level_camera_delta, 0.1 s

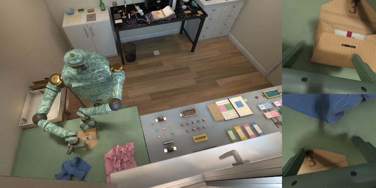R -536 1185 242, 0 97 -25, -100 -2 -7, 110. L -472 1166 399, 7 93 -35, -98 1 -17, 110. Base. Camera 1203, -3 84 55, 100 4 0

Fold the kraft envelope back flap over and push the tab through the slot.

R503499489506500500500 L502505499500499498501 B500500500
